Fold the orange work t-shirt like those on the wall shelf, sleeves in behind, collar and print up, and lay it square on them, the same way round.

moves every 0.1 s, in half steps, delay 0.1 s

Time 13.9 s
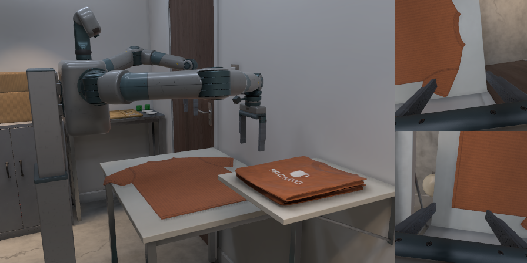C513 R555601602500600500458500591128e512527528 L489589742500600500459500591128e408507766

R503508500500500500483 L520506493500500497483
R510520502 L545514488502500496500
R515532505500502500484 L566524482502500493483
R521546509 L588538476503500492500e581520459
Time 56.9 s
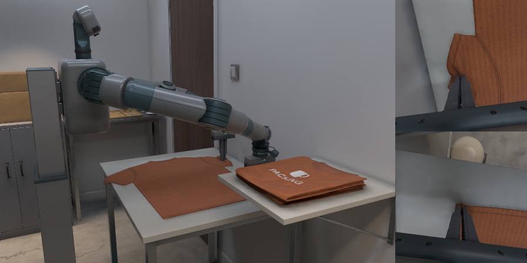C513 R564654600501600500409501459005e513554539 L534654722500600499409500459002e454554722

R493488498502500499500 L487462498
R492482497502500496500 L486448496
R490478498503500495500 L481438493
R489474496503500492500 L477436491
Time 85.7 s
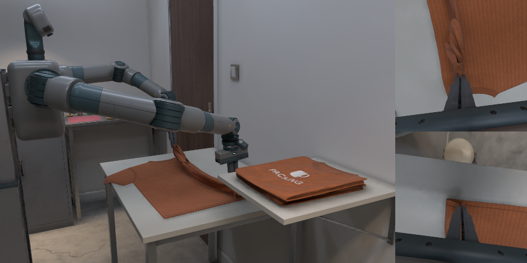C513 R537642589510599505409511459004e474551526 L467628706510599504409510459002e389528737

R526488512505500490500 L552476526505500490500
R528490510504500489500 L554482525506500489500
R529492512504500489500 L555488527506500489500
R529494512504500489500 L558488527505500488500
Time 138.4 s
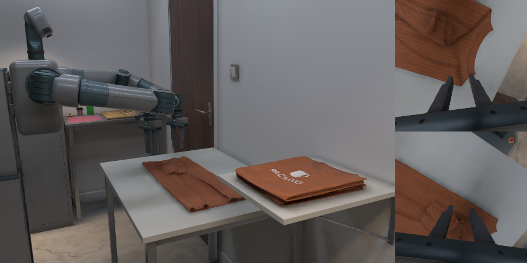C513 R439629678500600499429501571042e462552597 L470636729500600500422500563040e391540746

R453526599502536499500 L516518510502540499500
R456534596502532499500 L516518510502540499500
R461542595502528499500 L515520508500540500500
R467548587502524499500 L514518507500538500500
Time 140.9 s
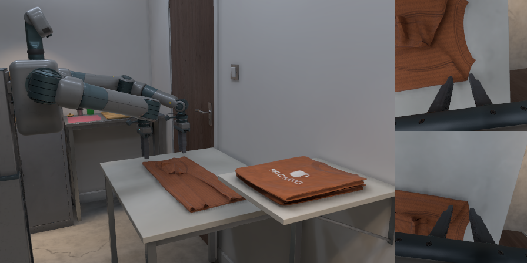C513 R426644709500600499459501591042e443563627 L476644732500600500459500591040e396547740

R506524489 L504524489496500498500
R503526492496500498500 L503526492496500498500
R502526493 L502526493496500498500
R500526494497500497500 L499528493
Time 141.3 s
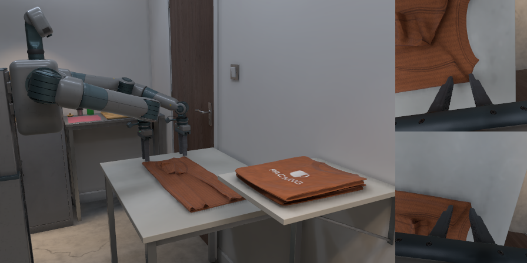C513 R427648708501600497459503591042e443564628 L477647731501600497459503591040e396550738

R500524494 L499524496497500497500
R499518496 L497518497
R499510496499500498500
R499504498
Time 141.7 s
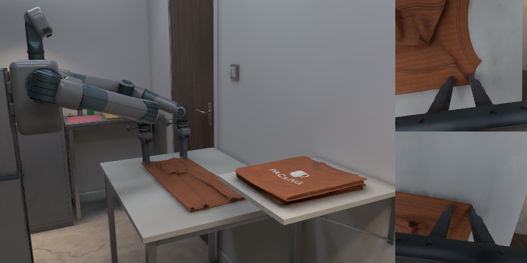C513 R427652708502600496459504591042e441566629 L478652730502600496459505591040e396553737

hold
hold
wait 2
R497500497 L500500497
R499504496 L500502497
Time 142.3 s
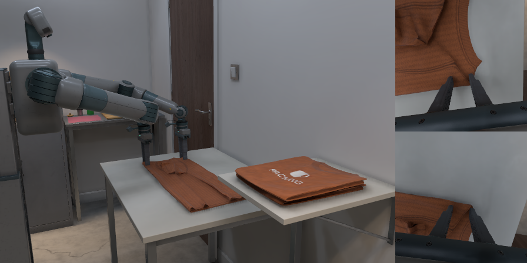C513 R427653708502600496459505591042e441566629 L478653731502600495459505591040e396554737

R499508496 L499506496
R500508497 L497506497
R500508497 L497506497
R500508497 L497506497
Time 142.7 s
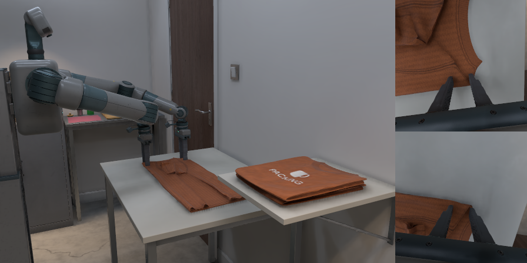C513 R427654708502600496459505591042e441567629 L478653730502600495459505591040e396554737

hold
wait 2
R500506497
L497506497
R500506494500500500490 L499506496498500501490
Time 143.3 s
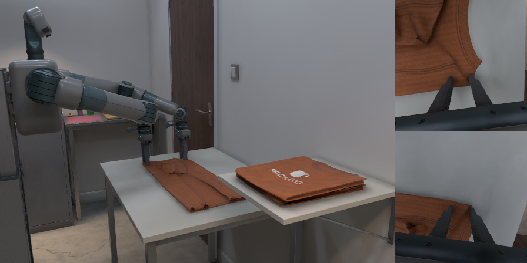C513 R427654708503600496459505591042e440567629 L478654730503600496459505591040e396555736

R504506489500500500490 L502506490498500501490
R505506485500500500490 L503506485500500500490
R507506483501500502490 L504504483500500500492
R507506483500502500490 L503504482500500500490
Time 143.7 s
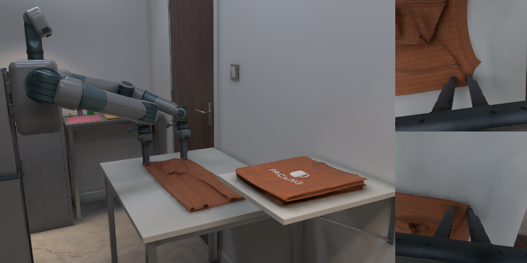C513 R428654707503600495459505591024e441567629 L478654730503600495459505591031e397555736

R507506483501502502493 L503506482500500500490
R507506483500500500490 L503506485501500502490
R504506486500500500492 L501506486501500502490
R504506489500500500493 L501506489500502500493
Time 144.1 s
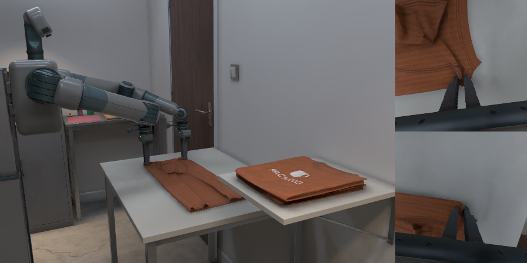C513 R429653705502600496459505591011e442567626 L479654728503600496459505591012e398555735

R502506490500500500495 L499506493500502500494
hold
R500506494 L498504494
hold
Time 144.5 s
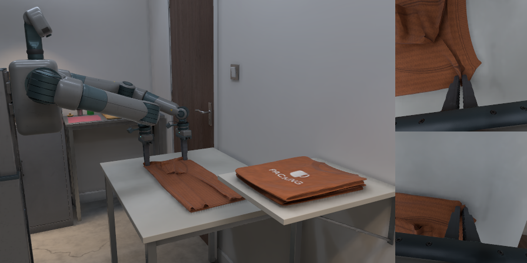C513 R429653704502600496459505591008e443567625 L479654727503600496459505591007e398555734

hold
hold
R500500494 L499500496
R502494493 L499494496
R502480490 L499480493
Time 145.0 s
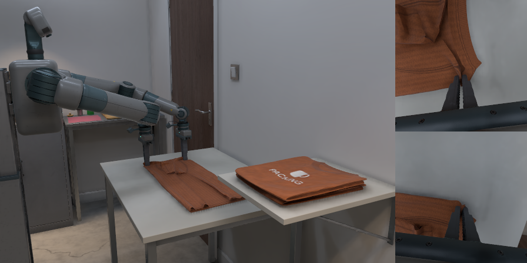C513 R429653704502600496459505591007e443567625 L479653727503600496459505591007e398555734

R504466489 L501464489
R504450486501500502500 L502448487501498502500
R504442483 L503440485
R506438482 L506436482501500502490
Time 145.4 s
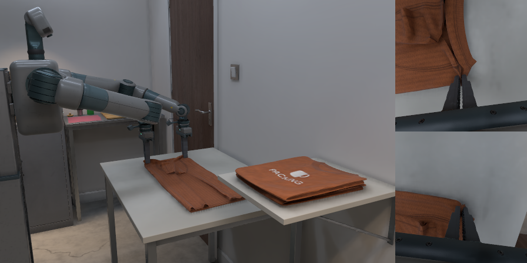C513 R430648703502600496459505591007e445565624 L480649726502600496459505591006e398552735

R507436481 L507436481501500502500
R509436479501500502500 L507436478
R507438478e524466476 L509436477503500503500
R510438475503500503500e528462471 L507438475
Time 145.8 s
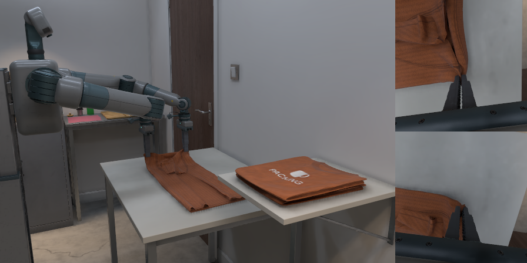C513 R431639700502600497459504591007e449560621 L481639723501600496459504591005e399546736

R510440472e525466473 L509438474
R512440471503500503500e525468471 L509440471504500502500
R511442470 L511440470
R513442470503500500500 L512440468504500502500
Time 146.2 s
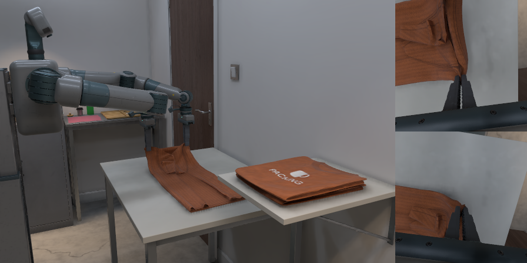C513 R433629696500600498459502591007e453554616 L483629719500600498459502591005e401541734

R514442467503500500500 L512442468
R514444467504500502500 L514442467504500502500
R515446466 L512446465
R515448466503500503500 L514446464504500502500
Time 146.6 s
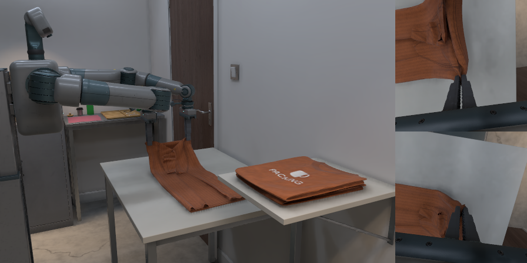C513 R435620691500600500459500591007e457550610 L485620714499600500459500591005e403535731

R514450461503500503500 L515448463504500502500
R516450460504500502500 L514450461504500502500
R517450459504500502500 L517452459505500503500
R517456461504500502500 L517454461
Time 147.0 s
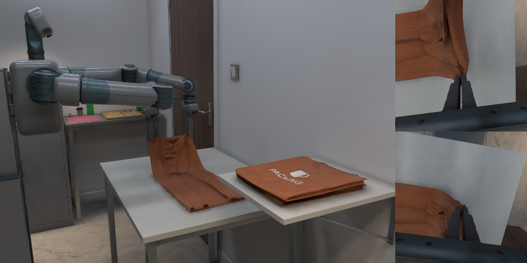C513 R438612686499600502459497591007e461546603 L488612709499600502459498591005e406531726

R515462466 L514460464504500502500
R512472471 L510470472
R507480481501500502500 L506478482503500500500
R502486487 L502488490
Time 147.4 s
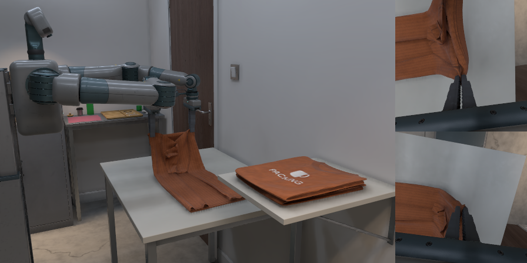C513 R441607680498600504459496591007e463543596 L491607703497600504459496591005e409528719

R499492496
hold
hold
hold
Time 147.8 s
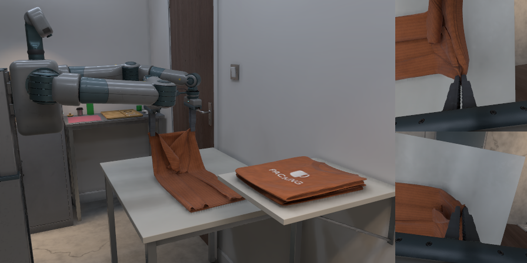C513 R441606679497600504459495591007e464542595 L492606702497600504459495591005e410527717

hold
hold
R497500500 L494498500
hold
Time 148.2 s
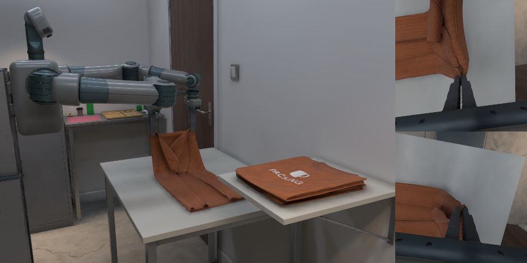C513 R441606679497600504459495591007e464542595 L491606702497600504459495591005e410527717

hold
R497498500
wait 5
R499490496 L499490496
R502482490502500499500 L501482489502500499500
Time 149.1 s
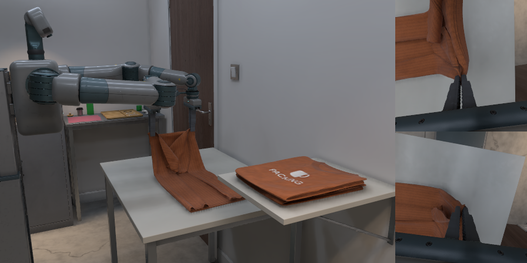C513 R441606680497600504459495591007e464542595 L491606703497600504459495591005e410527718

R507468478502500496500 L507470478502500496500
R512460468 L511460467
R514454461503500495500e511468461 L513454460503502495500
R516452457 L514450456
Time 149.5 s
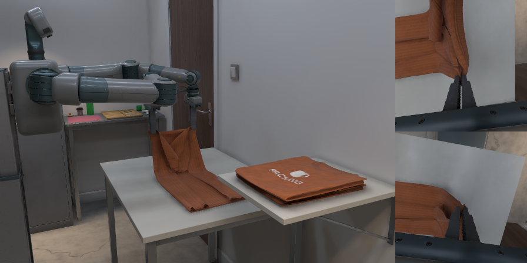C513 R443601676499600505459495591007e465540592 L493602699499600505459495591005e410525716

R517452456503500495500 L517452453503500495500
R519454455502500496500 L517454453503500495500
R520458453502500496500 L519456452503500495500
R520460453502500496500 L520458453503500495500
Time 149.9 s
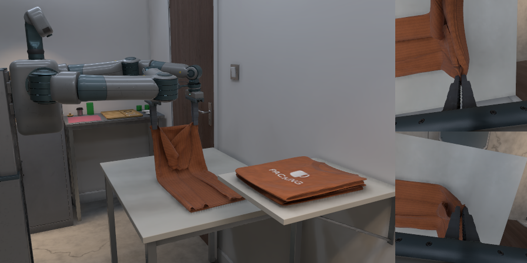C513 R446594670502600507459494591007e467535585 L496594692501600507459495591005e412521711

R517468459502500496500 L516466460
R511476467 L511476470502500496500
R506484482500500497500 L504486480
R501490492
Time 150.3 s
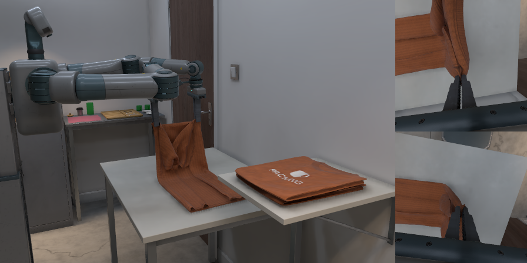C513 R449589663504600508459494591007e468532577 L499589686503600508459494591005e414519704

hold
hold
hold
hold
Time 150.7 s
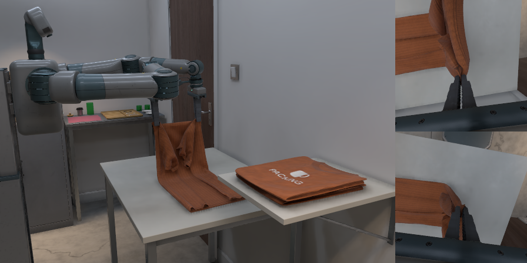C513 R449589662504600508459495591007e468531576 L500589685504600508459495591005e414519703

hold
hold
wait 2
B500498500
B500488500
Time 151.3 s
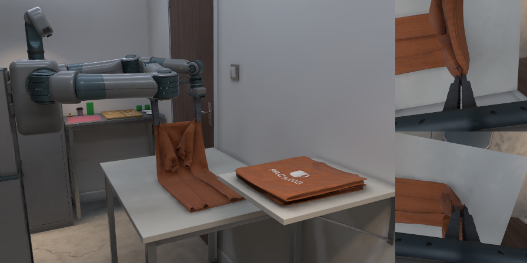C513 R449589662504600508459495591007e468531576 L500589685504600508459495591005e414518703

B500472500
B500457501
B500450500
B500450500
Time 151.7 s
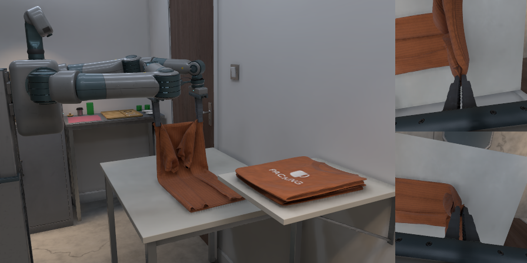C513 R452589656505600507459496591007e472531568 L503589678504600507459496591005e418518695

B500459499
B500475500
hold
hold
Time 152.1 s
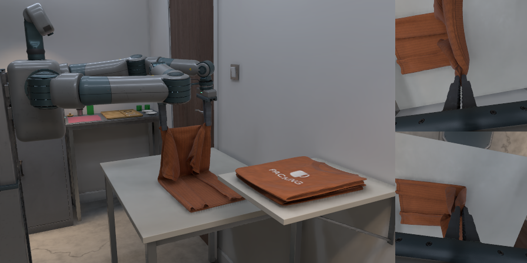C513 R461589636504600509459494591007e479531552 L511589659504600509459493591005e425518679

hold
hold
hold
hold
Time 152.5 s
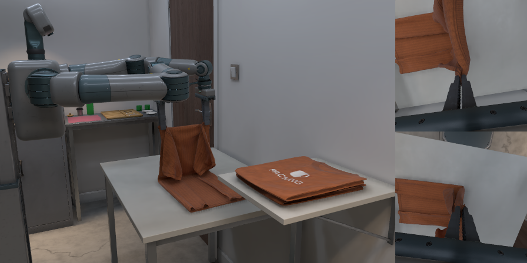C513 R459589640505600507459495591007e478531553 L510589663504600507459495591005e425518680

hold
hold
hold
hold
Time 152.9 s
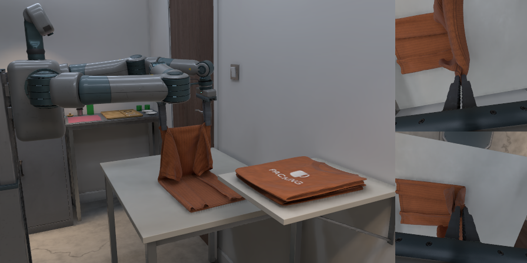C513 R460589638504600508459494591007e479531552 L511589660504600508459494591005e425518679

hold
hold
hold
hold
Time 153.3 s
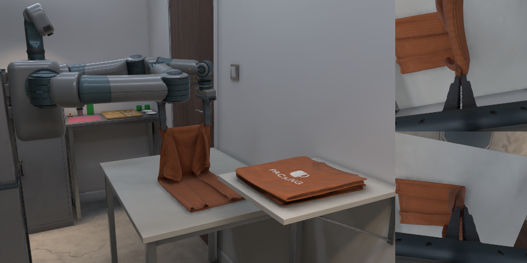C513 R460589639504600508459495591007e479531552 L510589661504600508459495591005e425518679

hold
hold
hold
hold
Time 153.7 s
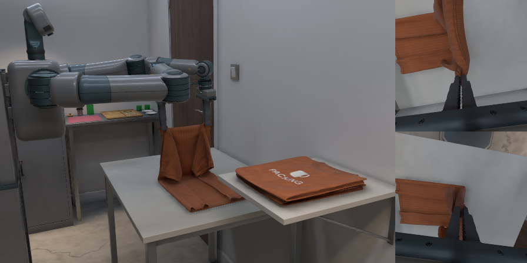C513 R460589638504600508459495591007e479531552 L510589661504600508459495591005e425518679

hold
hold
hold
hold
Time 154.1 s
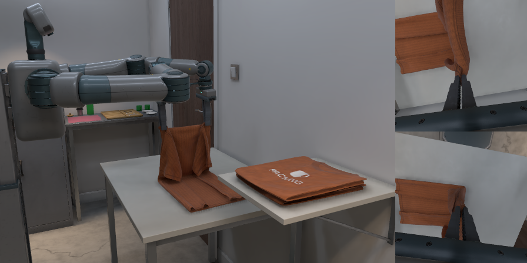C513 R460589638504600508459495591007e479531552 L510589661504600508459495591005e425518679

hold
hold
hold
hold
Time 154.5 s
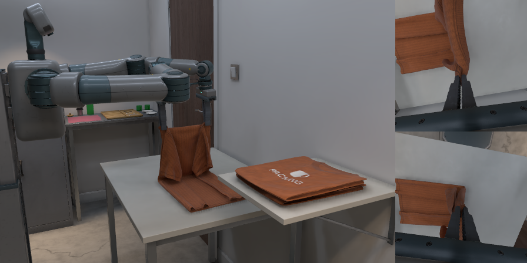C513 R460589638504600508459495591007e479531552 L510589661504600508459495591005e425518679

hold
hold
hold
hold
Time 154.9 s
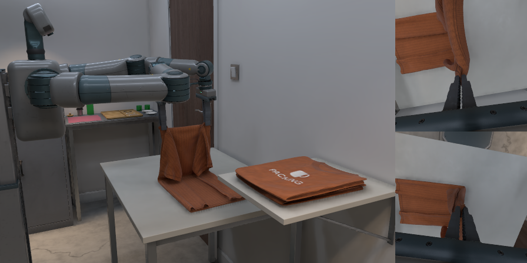C513 R460589638504600508459495591007e479531552 L510589661504600508459495591005e425518679

hold
hold
hold
hold
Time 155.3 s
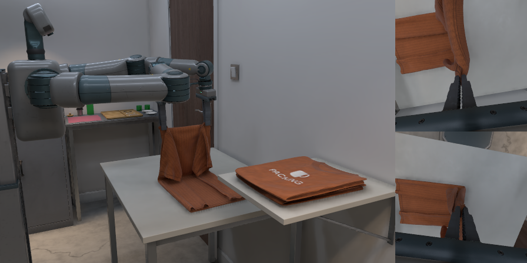C513 R460589638504600508459495591007e479531552 L510589661504600508459495591005e425518679

hold
hold
hold
hold
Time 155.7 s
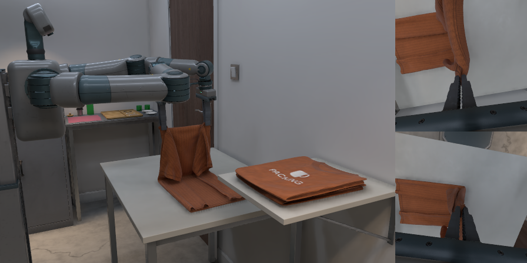C513 R460589638504600508459495591007e479531552 L510589661504600508459495591005e425518679

hold
hold
hold
hold
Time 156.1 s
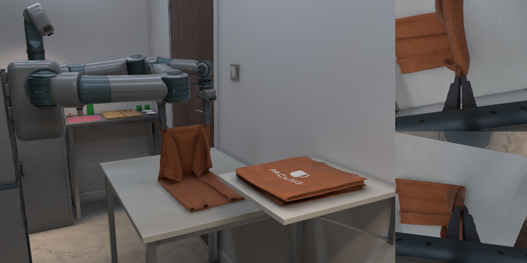C513 R460589638504600508459495591007e479531552 L510589661504600508459495591005e425518679

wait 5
B500496500
B500485500
B500471501
B500463501
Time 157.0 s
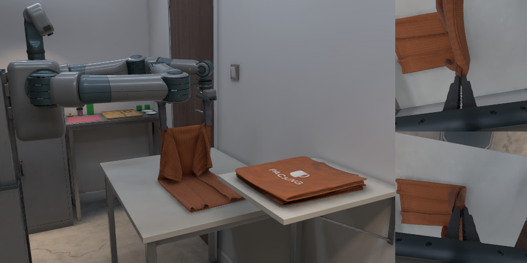C513 R461589637505600507459495591007e479531550 L511589659504600507459495591005e426518677

B500466500
B500480499
hold
hold
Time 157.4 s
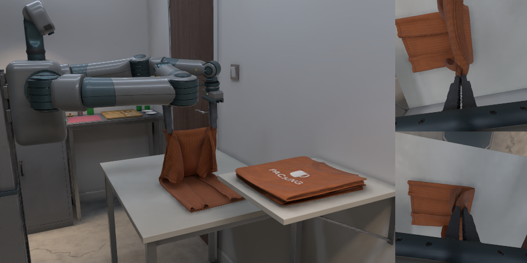C513 R467589622504600509459494591007e485531539 L518589645503600509459493591005e431519665

hold
hold
hold
hold
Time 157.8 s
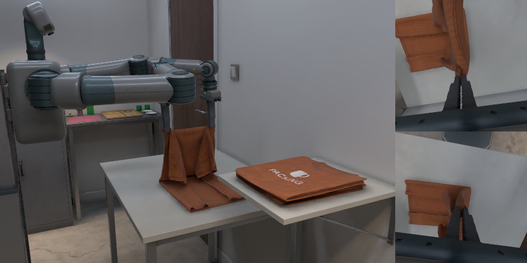C513 R465589627505600507458495591007e485531540 L516589650504600507459495591005e430518667

hold
hold
hold
hold
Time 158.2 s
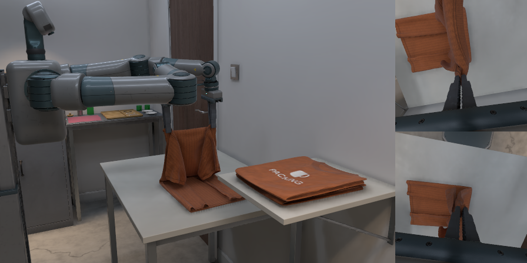C513 R466589625504600508459495591007e485531539 L516589648504600508459494591005e431518666

hold
hold
hold
hold
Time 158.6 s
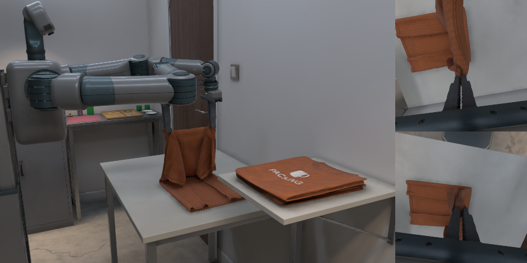C513 R466589625504600508459495591007e485531539 L516589648504600508459495591005e431518666

hold
hold
hold
hold
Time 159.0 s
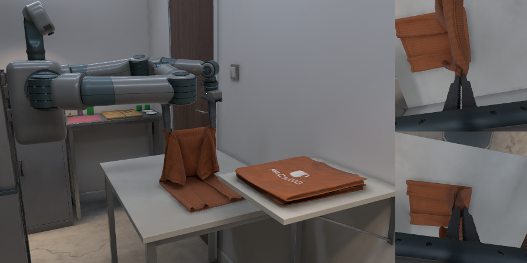C513 R466589625504600508459495591007e485531539 L516589648504600508459495591005e431518666

R496498501 L494498502
R495498504 B500499500
R494498505 L492498507 B500498500
R494498508 L494496508 B500496500
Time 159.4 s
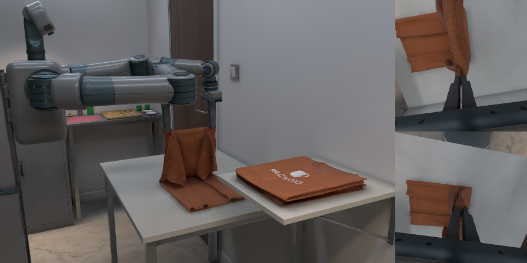C513 R466589626504600508459495591007e485531539 L516589648504600508459495591005e431518666

R494498508 L492496509 B500496500
R494498511 L491498511 B500495500
R492498512 L489498512 B500494500
R490498516 L488498516 B500493500
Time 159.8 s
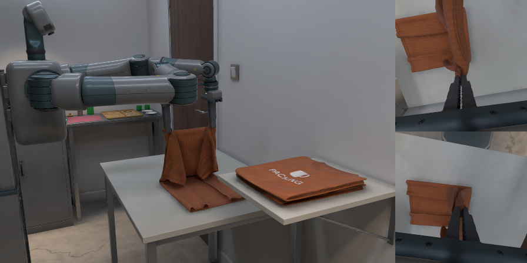C513 R466589625504600508459495591007e485531539 L516589648504600508459495591005e431518666

R490498516 L489496518 B500492500
R489498518 L489498518 B500492500
R489498520 L487498522 B500491500
R487498522 L487498522 B500490500
